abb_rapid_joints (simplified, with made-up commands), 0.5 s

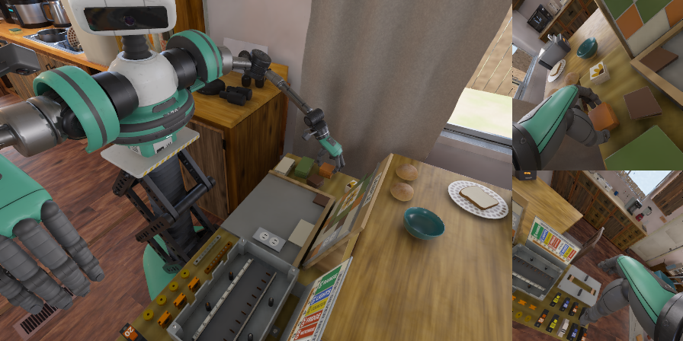R joints -5 94 48 103 93 -91 16, 408 -435 1291, 0 -1 -100, 100 0 0, 96, tips 15 -12 123, 21 106 124, 4 106 125, -13 107 122, -28 104 102. L joints 37 74 -58 91 60 -33 23, 496 428 842, -1 1 -100, -100 4 1, 53, tips 15 -13 124, 24 -81 125, 6 -81 125, -10 -40 66, -22 -39 60. Torso joints 323. Base. Camera 680 -458 1556, -39 64 -66, 85 53 2
T_ROB_R: MoveAbsJ [-5.3,93.8,47.6,103.2,92.8,-91.4,15.8], v10, fine, tool0;
T_ROB_R: g_MoveTo 96.0;
T_ROB_R: Set_thumb [14.9,-12.0,123.1];
T_ROB_R: Set_index [21.1,105.6,124.2];
T_ROB_R: Set_middle [3.9,106.3,125.3];
T_ROB_R: Set_ring [-12.5,106.7,121.6];
T_ROB_R: Set_little [-28.2,104.4,102.2];
T_ROB_L: MoveAbsJ [36.6,74.4,-57.5,90.9,60.4,-33.1,23.0], v10, fine, tool0;
T_ROB_L: g_MoveTo 53.3;
T_ROB_L: Set_thumb [14.7,-12.7,124.3];
T_ROB_L: Set_index [23.5,-80.7,125.3];
T_ROB_L: Set_middle [6.1,-81.3,124.9];
T_ROB_L: Set_ring [-10.0,-40.2,66.4];
T_ROB_L: Set_little [-21.6,-39.2,59.9];
Set_torso [322.9];
Set_base [0.0,0.0,0.0];

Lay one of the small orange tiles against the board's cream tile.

T_ROB_L: MoveAbsJ [36.4,74.1,-57.6,90.7,60.0,-33.0,23.2], v10, fine, tool0;
T_ROB_L: g_MoveTo 33.4;
T_ROB_L: Set_thumb [15.5,-23.6,123.4];
T_ROB_L: Set_index [23.6,-74.2,124.8];
T_ROB_L: Set_middle [6.1,-76.3,124.9];
T_ROB_L: Set_ring [-10.0,-40.2,63.9];
T_ROB_L: Set_little [-20.6,-39.2,57.9];
